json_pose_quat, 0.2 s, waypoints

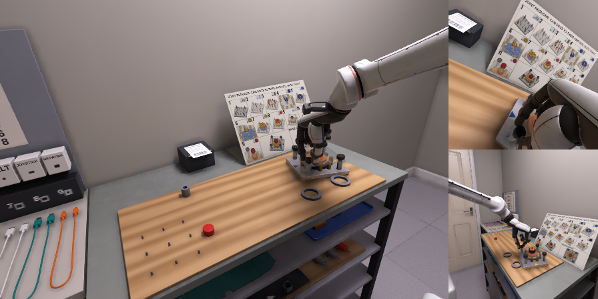R 551 -226 889, 0 1 -100, 87 -49 0, 4, tips 10 49 177, 32 84 178, 9 63 99, -14 58 88, -31 57 80. Base. Camera 187 414 1257, 71 -56 -42, -65 -76 -8
{"arm": {"position": [0.551, -0.226, 0.889], "rotation": [0.004, -0.864, -0.504, -0.005], "gripper": 0.004, "thumb": [0.010, 0.049, 0.177], "index": [0.032, 0.084, 0.178], "middle": [0.009, 0.063, 0.099], "ring": [-0.014, 0.058, 0.088], "little": [-0.031, 0.057, 0.080]}, "base": [0.000, 0.000, 0.000]}

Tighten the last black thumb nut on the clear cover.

{"arm": {"gripper": 0.000, "thumb": [0.023, 0.055, 0.175], "index": [0.024, 0.079, 0.176], "little": [-0.030, 0.057, 0.080]}}
